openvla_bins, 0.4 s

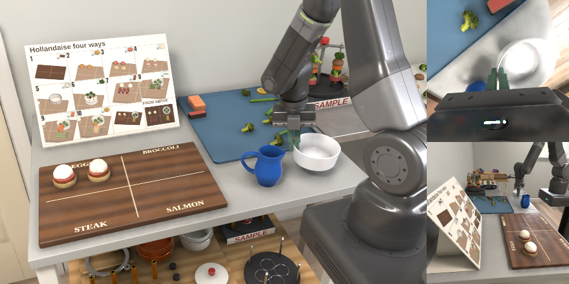R 223 11 1122, 11 84 53, 98 0 -21, 5. Base. Camera 696, 3 -83 -55

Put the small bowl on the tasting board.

111 93 104 128 128 128 10 128 128 128
